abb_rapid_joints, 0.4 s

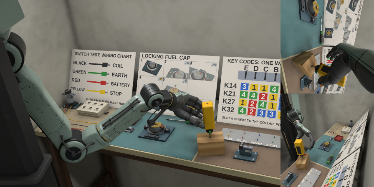R joints 69 11 107 20 -68 -92, 343 -562 152, -5 -76 -64, 99 6 -14, 84, tips 20 5 149, 27 108 150, 5 107 150, -16 108 145. Torso joints 705. Camera -899 -640 949, 86 21 -46, 15 -98 -16
MoveAbsJ [69.1,11.1,106.8,19.9,-68.3,-92.0], vmax, fine, tool0;
g_MoveTo 83.9;
Set_thumb [19.8,4.7,148.8];
Set_index [27.1,107.8,150.1];
Set_middle [5.3,107.5,149.8];
Set_ring [-16.1,107.9,145.4];
Set_torso [704.9];

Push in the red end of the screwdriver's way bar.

MoveAbsJ [70.6,13.5,98.7,22.2,-63.3,-95.8], vmax, fine, tool0;
g_MoveTo 53.4;
Set_thumb [19.8,20.6,148.9];
Set_index [27.1,93.3,150.1];
Set_middle [5.3,93.3,149.8];
Set_ring [-16.1,93.6,145.4];
